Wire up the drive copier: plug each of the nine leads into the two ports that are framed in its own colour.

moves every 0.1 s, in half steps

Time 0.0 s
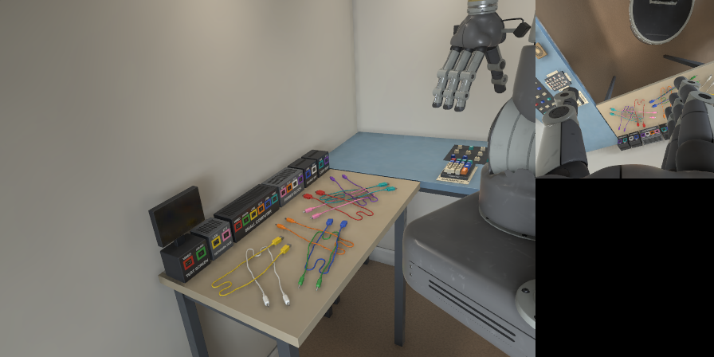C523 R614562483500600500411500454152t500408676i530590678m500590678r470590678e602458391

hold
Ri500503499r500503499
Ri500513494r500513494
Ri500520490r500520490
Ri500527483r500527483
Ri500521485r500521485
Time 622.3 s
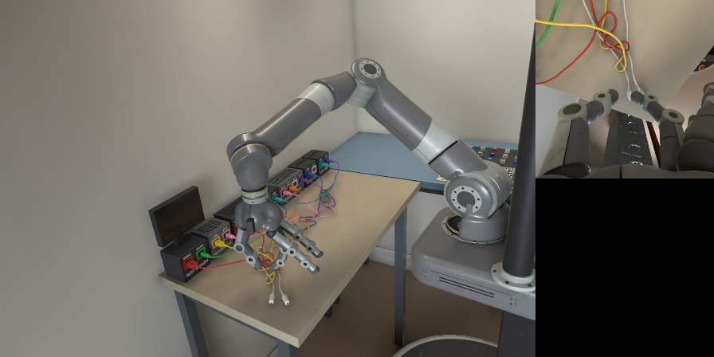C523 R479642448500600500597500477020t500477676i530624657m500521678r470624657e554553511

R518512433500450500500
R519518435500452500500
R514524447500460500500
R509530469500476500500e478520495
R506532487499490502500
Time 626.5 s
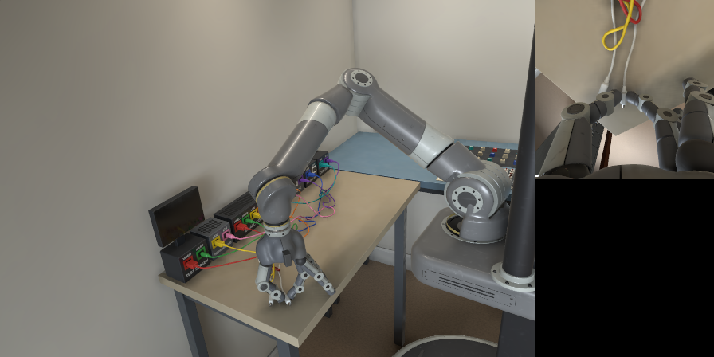C523 R489659439500600500597500525005t500483675i530601674m500511677r470601674e549559512

R505486504i500499500r500499500e508496506
R512474507500504500500e517490508
R527476517500512500500i500499500r500499500e530482514
R541484525500518500500i500497501r500497501e541480523
R547486530500520500500e547480528
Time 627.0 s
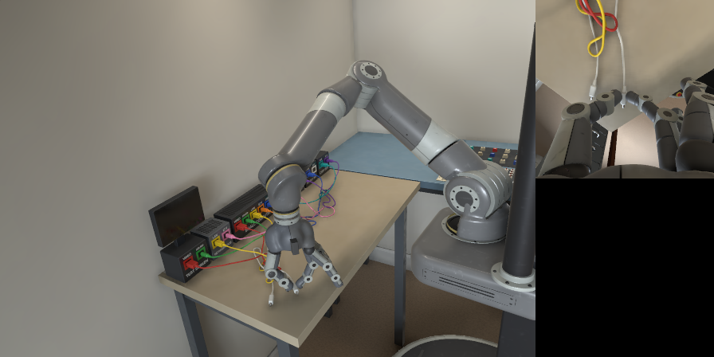C523 R496654444500600500599500515005t500483675i530598675m500511677r470598675e556556516

R548486536500524500500i500496502r500496502e553480527
R550480543501532498500e563478527
R549472550500538497500e571474526
R547462556498544499500e581472524
R546456558500548500500e588474522
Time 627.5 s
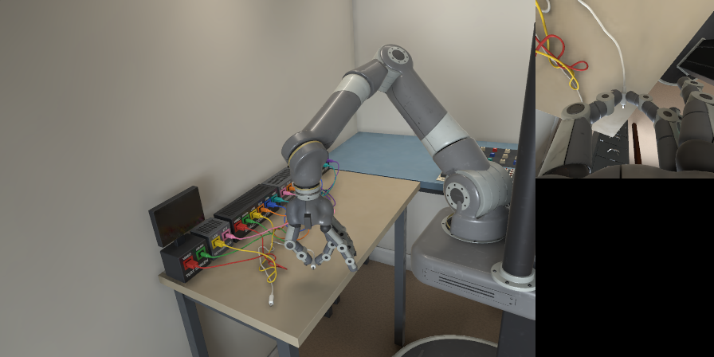C523 R510646458499600499598501479005t500483675i530595676m500511677r470595676e575549524

R545454559501550498500
R544454561500550497500
R545456562500550497500
R544458564501550498500
R540464568501552498500
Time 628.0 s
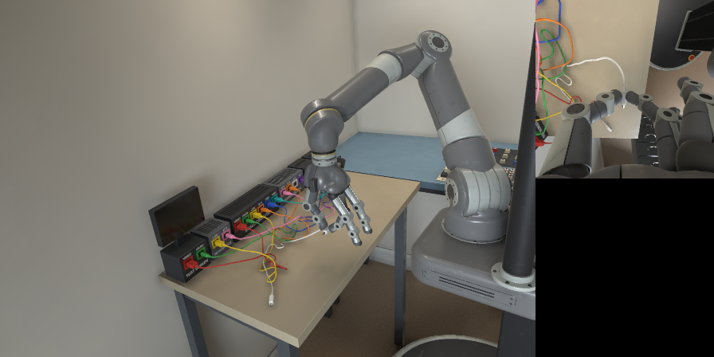C523 R522633475499600500576501435005t500483675i530595676m500511677r470595676e602543527

R536472573500554497500
R531480579500556497500
R529488582501558498500
R526492583501558498500
R526494583501558498500
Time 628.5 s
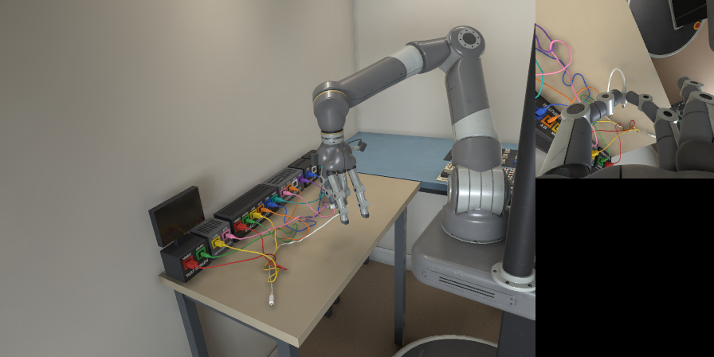C523 R531629497500600499530499405005t500483675i530595676m500511677r470595676e623543526

R525496584501556498500
R522498584501554498500
R514502581501548498500
R508504579503544500500
R504508578503538500500e506502499
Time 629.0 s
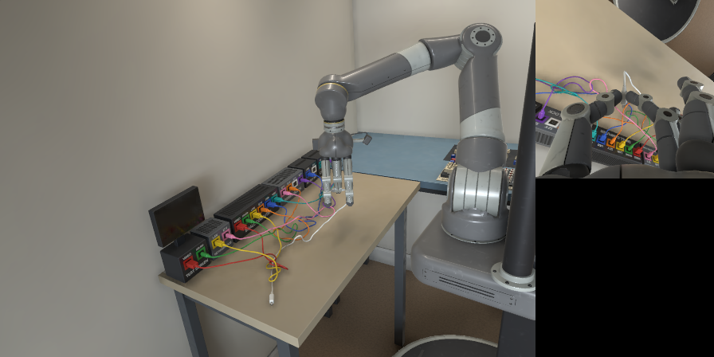C523 R535629520500600500482500402005t500483675i530595676m500511677r470595676e633543523

R501510575501534498500
R497512574500532500500
R495512573502530501500
R494512575502530501500
R491514578500528500500
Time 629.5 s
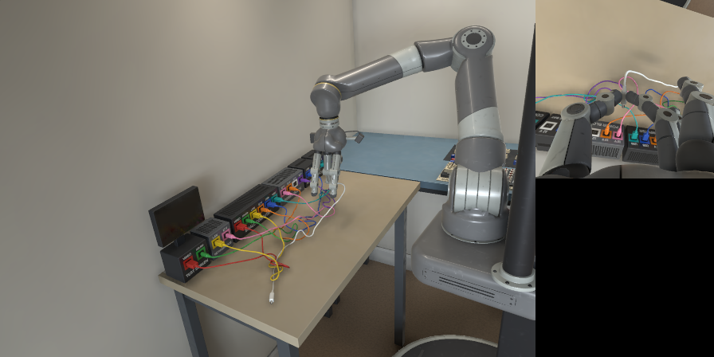C523 R534633542500600499453499412005t500483675i530595676m500511677r470595676e631544525

R483520581496526502500
R469526586492522507500e477540548
R453534588488512511500e471560564
R442540584484504513500e463572568
R441540570486502512500e456566557
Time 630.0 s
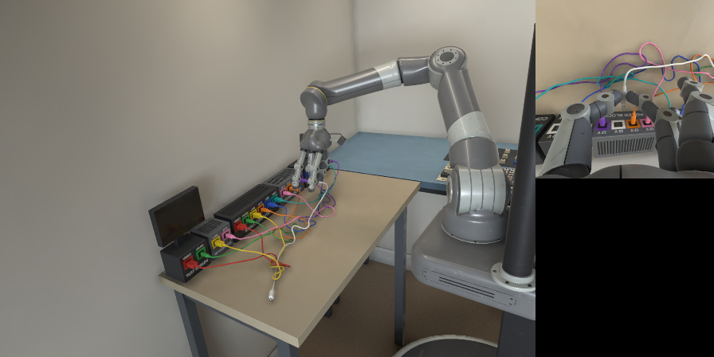C523 R523642565492599487442485420005t500483675i530595676m500511677r470595676e622557540

R446536554491500508500e458552543
R457526537e465536528
R470518522e476522514
R485508509e489508504
R495500503
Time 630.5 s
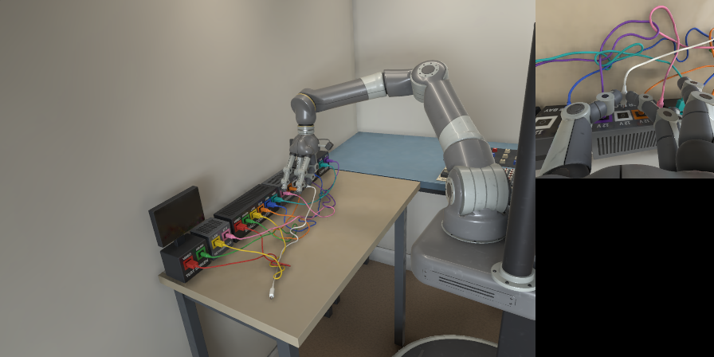C523 R514647572490598484442481421005t500483675i530595676m500511677r470595676e612566547

hold
R500498500500500503500
hold
hold
Ri500508496r500508496
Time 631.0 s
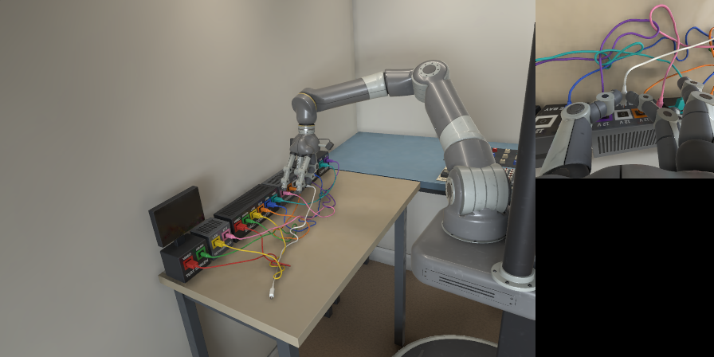C523 R514647573488598484443481421005t500483675i530595676m500511677r470595676e613566547

Ri500515491r500515491
Ri500515491r500515491
Ri500515490r500515490
Ri500514490r500514490
Ri500512491r500512491
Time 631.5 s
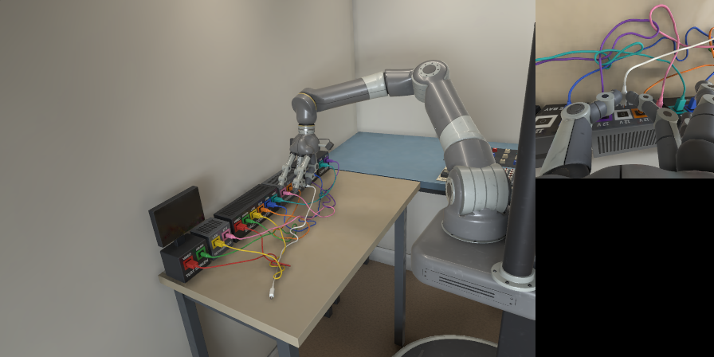C523 R514647573488598484443481421005t500483675i530618662m500511677r470618662e613566547

Ri500509493r500509493
Ri500506495r500506495
hold
hold
R495500503
R489500507
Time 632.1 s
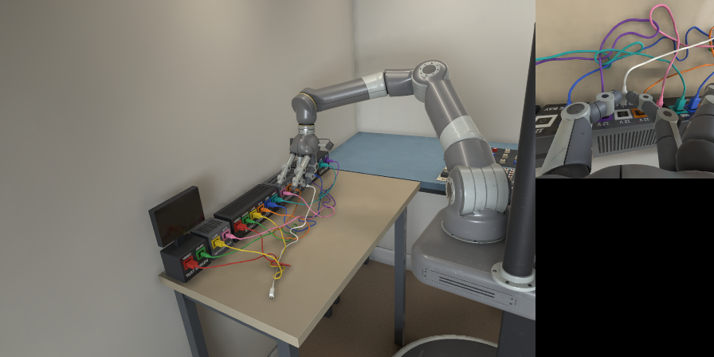C523 R514647573488598484443481421005t500483675i530626656m500511677r470626656e613567547

R488502508
R489502507
R493500505
hold
hold
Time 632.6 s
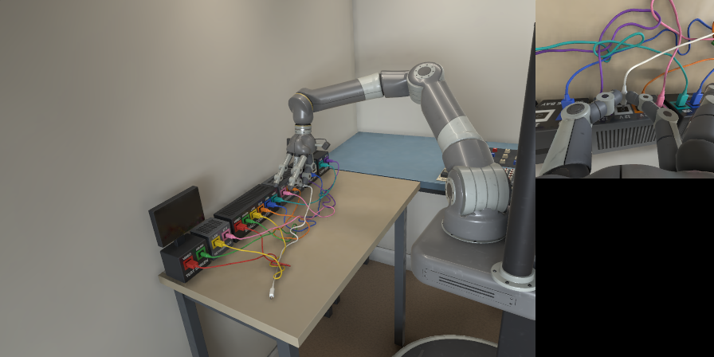C523 R511647574488598484443480420005t500483675i530626656m500511677r470626656e610567548

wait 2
R499500502
R497500503
R497500503
R497500503
hold
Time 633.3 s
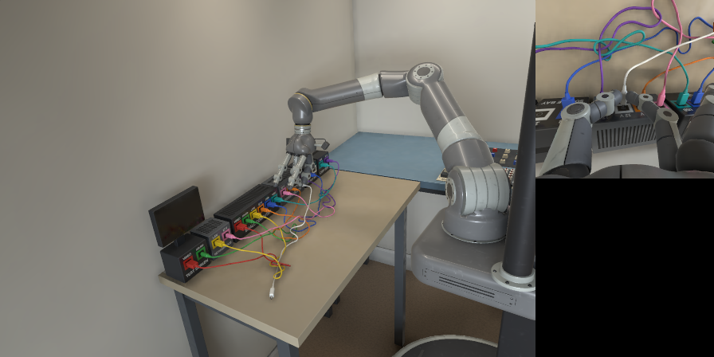C523 R511647575488598484443481421005t500483675i530626656m500511677r470626656e609568548

hold
hold
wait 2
R497498503
R496498505
hold
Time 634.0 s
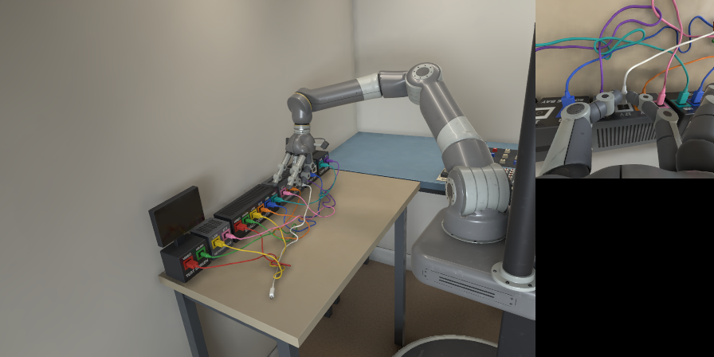C523 R510647575488598484443480421005t500483675i530626656m500511677r470626656e609568548

hold
R499500502502502501500
hold
hold
hold
R496500505
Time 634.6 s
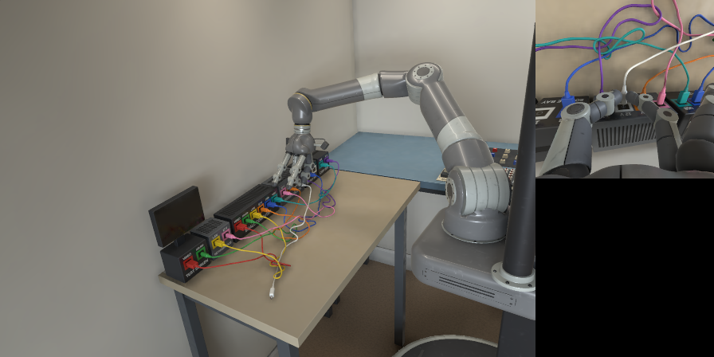C523 R510647575488598485442481421005t500483675i530626656m500511677r470626656e609568548

R493500505
R492502507
R491502508
hold
hold
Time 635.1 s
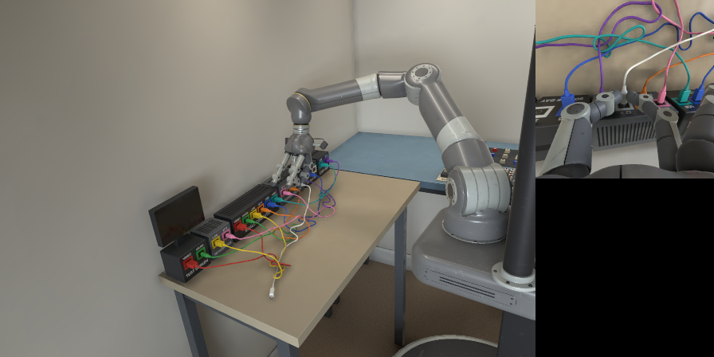C523 R510647576488598484442480421005t500484675i530626656m500512677r470626656e608568548

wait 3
R497500503t500512495m500481491
R502498501t500501500m500499500
R503498500t500498500m500501500
R501500498t500497500m500502500
R506504492503496497500m500501499
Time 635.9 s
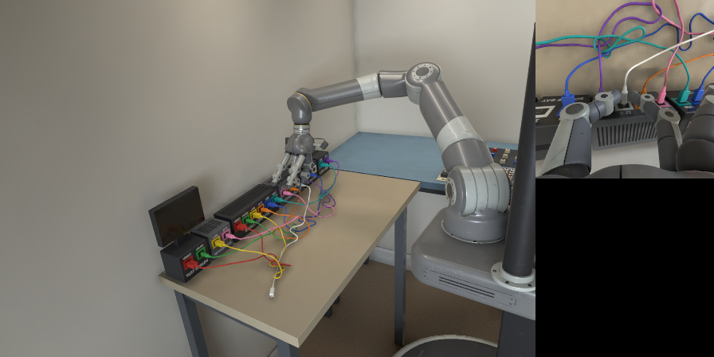C523 R510647576488598485442481421010t500482675i530626656m500515678r470626656e608567548

R514508486504490495500t500497500m500501499
R518508481504488495500
R518508484505490497500t500497500
R510504490t500499500m500503500
Rt500500501i500499501m500503501r500499501
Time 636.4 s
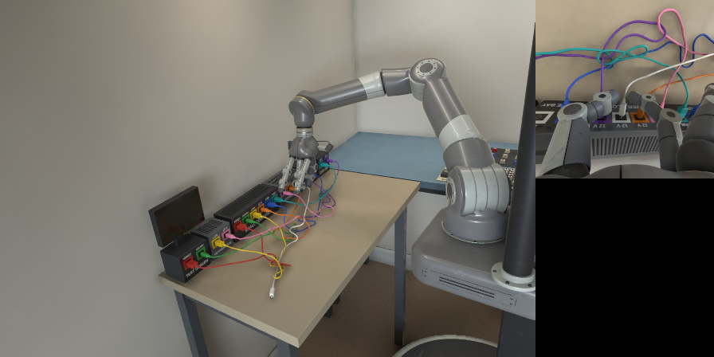C523 R514649572492599488448486416014t500479675i530626656m500517677r470626656e611565546

Rt500500501m500503501
hold
Rt500503500m500497500
Rt500504500m500496500
Rt500504500m500496500
Rt500504500m500496500
Rt500504500m500496500
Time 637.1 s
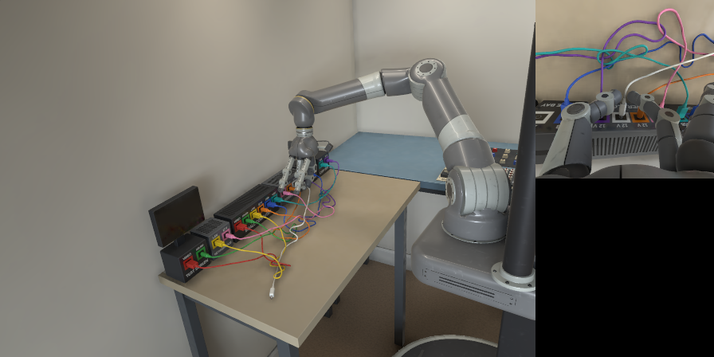C523 R514649572492599488448486416008t500483676i530625657m500514678r470625657e610565546

Rt500504500m500496500
Rt500504500m500496500
Rt500504500m500496500
Rt500504500m500495500
Rt500505500m500495500
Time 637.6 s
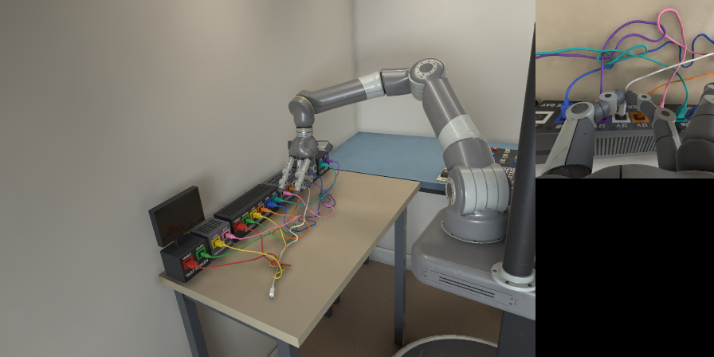C523 R514649572492599488448486416000t500487676i530625657m500510679r470625657e610565546

Rt500506500m500494500
Rt500502499m500497499
Rt500512495i500497502m500482492r500497502
Rt500521489i500494505m500469483r500494505
Rt500528485i500493506m500460475r500493506
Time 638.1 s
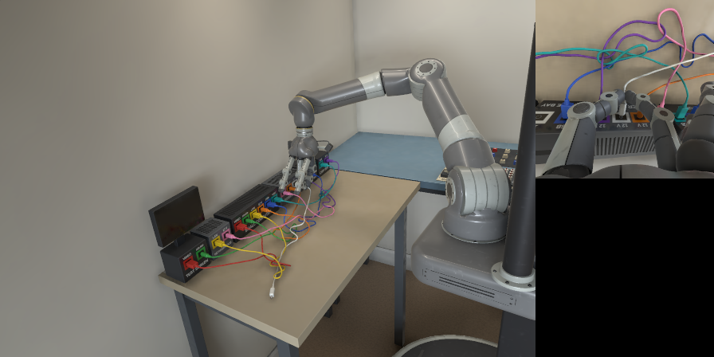C523 R514649572492599488448486416000t500488677i530621660m500508679r470621660e610565546

R498500499i500492506r500492506
Ri500492506r500492506
Ri500492506r500492506
Ri500492505r500492505
Ri500492505r500492505
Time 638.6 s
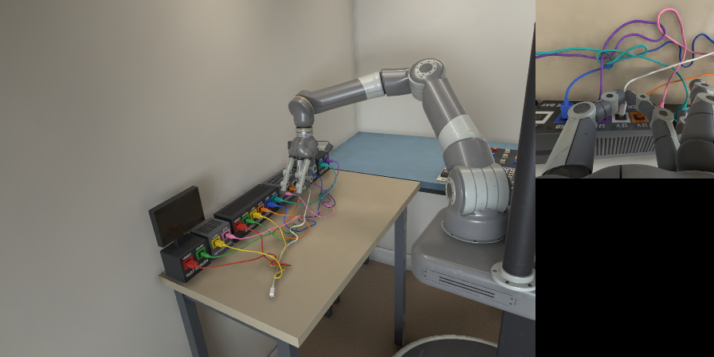C523 R514649572492599488448486416000t500489676i530608669m500508679r470608669e610565546

R497498500t500524487i500492505m500464478r500492505
R495498503t500519491i500492505m500472485r500492505
R492500507t500513494i500491504m500480490r500491504
R491500508t500516493i500495503m500476488r500495503
R488500508t500518491i500496501m500472485r500496502e491508505
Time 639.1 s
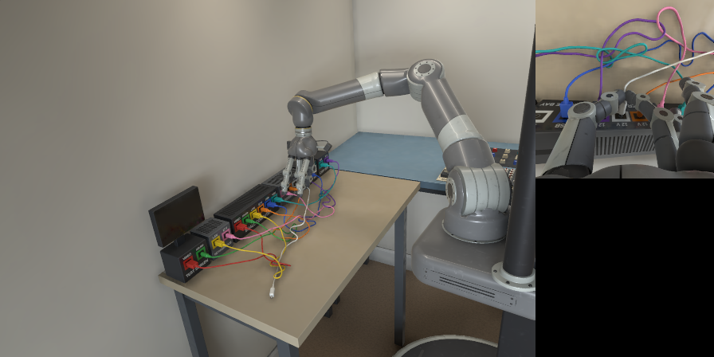C523 R513649572493599487448486416000t500489677i530598675m500508679r470598675e609565546

R487500510t500521490i500497501m500469483r500497501e491510505
Rt500523488m500466480r500499500
R488498508t500525487m500463477r500499500
R488496508t500526486m500461476
R487496510
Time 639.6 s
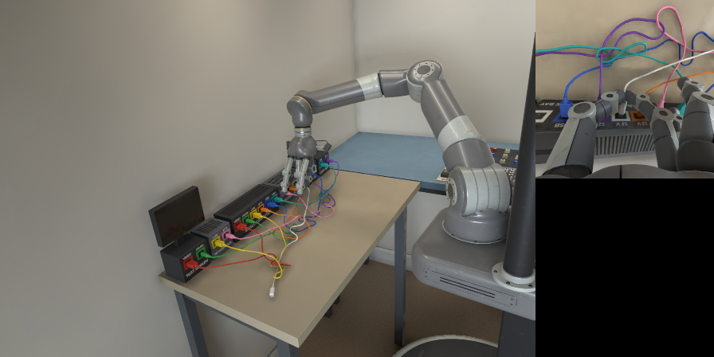C523 R513649572493599487448485416000t500490676i530595676m500508679r470595676e609566547

R488498511
R490502512
hold
R487502510
R485500509
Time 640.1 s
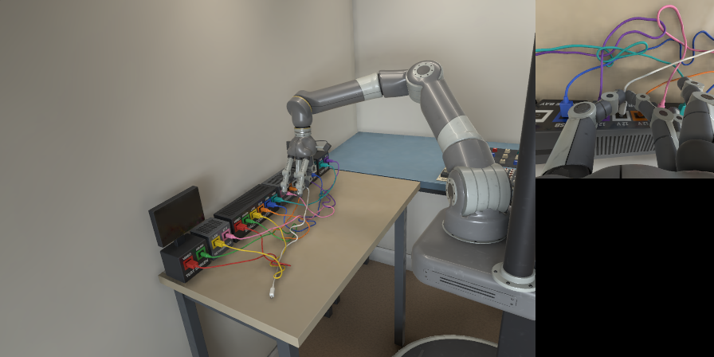C523 R513649573493599487448485416000t500490676i530595676m500508679r470594676e608566547

R484498507
R485498509
R487498513
hold
R487500510502498501500
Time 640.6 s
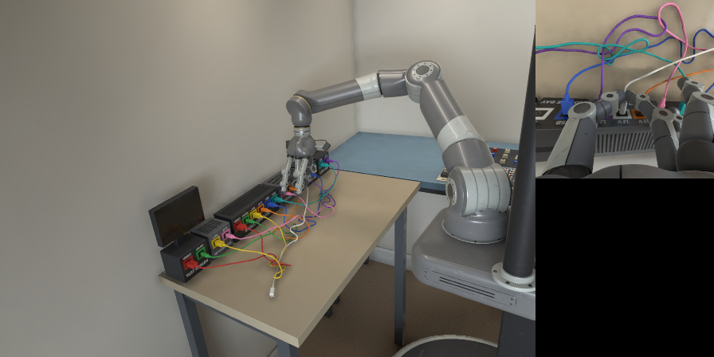C523 R512648573493599487448485416000t500490676i530595676m500508679r470594676e608566547

R489502504
hold
hold
R496500502t500525486m500462476
R500500500t500517490i500508496m500473483r500508496
R500500500t500501496i500517491m500494494r500517491
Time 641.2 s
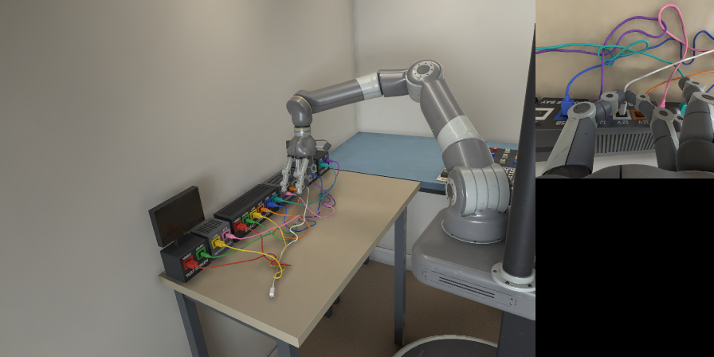C523 R513648573493599488448486416000t500489676i530599674m500508679r470599674e608566546

R500496500t500490499i500522487m500510499r500527483
R500486500t500488500i500522485m500512500r500522484
R503476497t500488501m500512501r500512490
R501474483501492498500t500495501m500506501r500504496
R495476468503484500500m500501500r500503497
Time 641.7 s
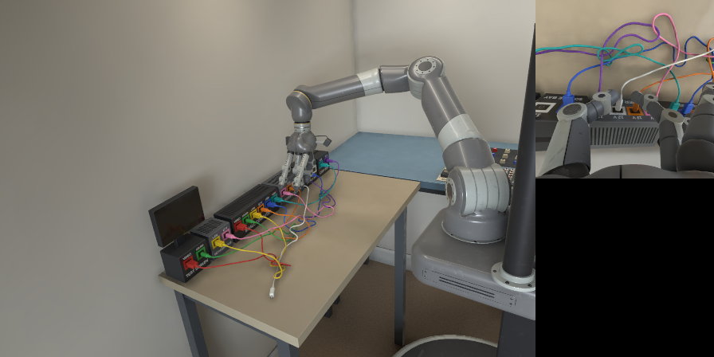C523 R513643570494599488452486413020t500477676i530624658m500521678r470620661e609563545

R486486450503478500500t500501500r500503497e497490495
R483494435501470498500
R475498416501458498500r500503497
R469496398504450498500r500507494
R467496388506446499500e466488488
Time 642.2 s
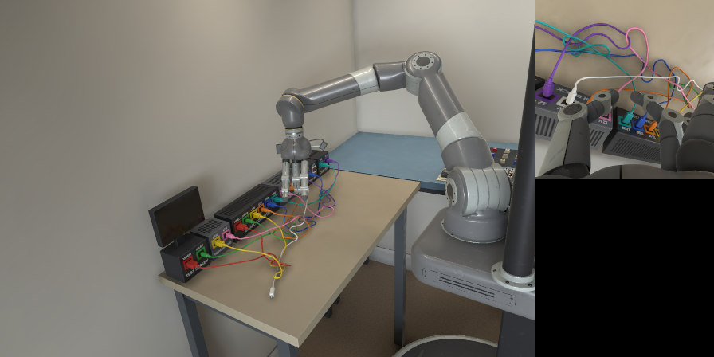C523 R506642548499600490488490401019t500478676i530624657m500520678r470620661e605559542

R468498387503444500500r500507493e465492490
R468496387503444500500r500503497e459492487
R466496386504444501500r500502498e454492486
R466496386504444501500r500503498e450492485
R466496386503444503500r500504496e447494483
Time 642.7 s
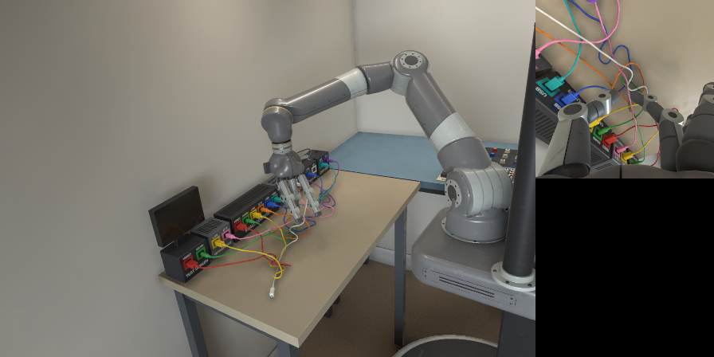C523 R497641516503600495542495409019t500478676i530624657m500520678r470623658e593556538

R468498384502446501500r500502498e444498480
R468496387502446501500e441498478
R468496387502444504500e440498475
R470496391502446504500e440500472
R474496405502454504500e446504475
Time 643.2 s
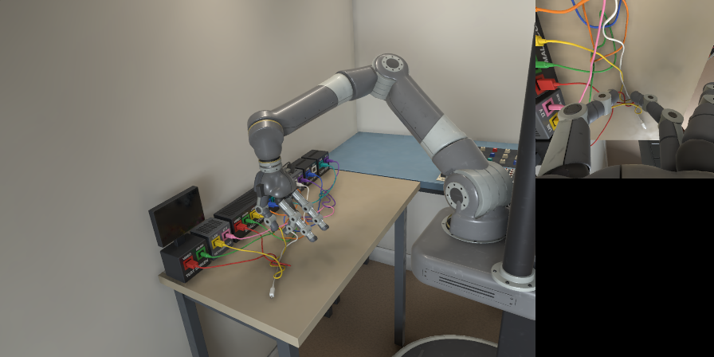C523 R488640485502600500582498443019t500478676i530624657m500520678r470625656e575555530

R477498420500462503500
R484498443500472503500
R489498463500482503500
R497500482499490502500
R498500496
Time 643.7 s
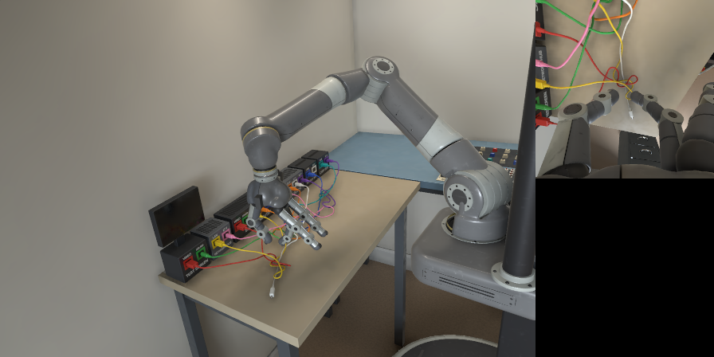C523 R485640473500600500592500460019t500478676i530624657m500520678r470625657e567555525

hold
hold
hold
R498502486500496500500t500499500m500501500
R495506468500490500500
R489510447500484500500
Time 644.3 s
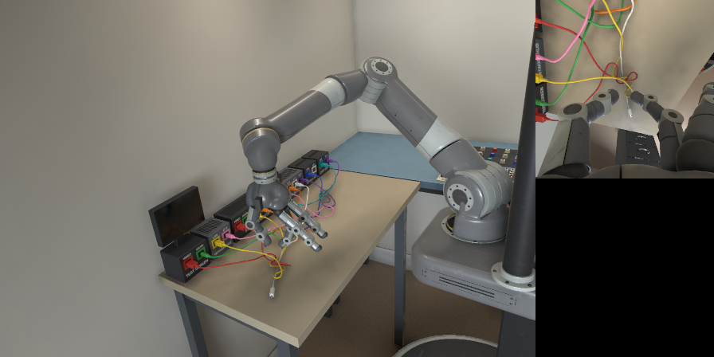C523 R484640469500600500593500464020t500478676i530624657m500521678r470625657e565556524

R487512433500478500500e456514478
R486514425500476500500
R488516426499476502500
R489520437499480502500
R491526454500484500500
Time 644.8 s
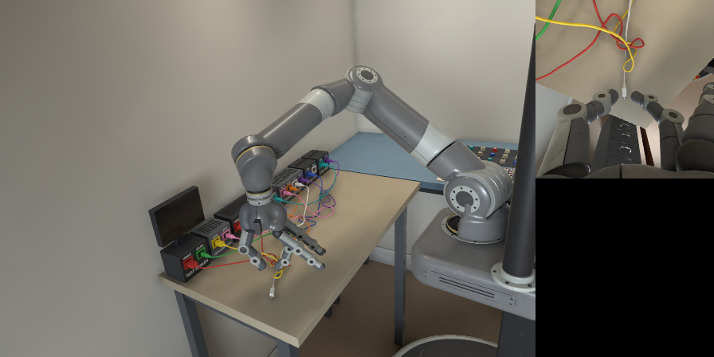C523 R481645450500600500599500484020t500477676i530624657m500521678r470625657e553559516

R494530472500490500500
R499528489
R501516498
hold
R500500500
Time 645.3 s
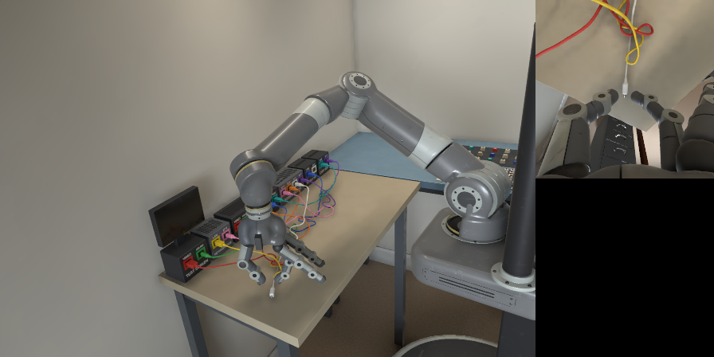C523 R480650446500600500599500489020t500477676i530624657m500521678r470625657e549562514

hold
hold
R502512501e495512509
R503524503
R502528504
R503526503
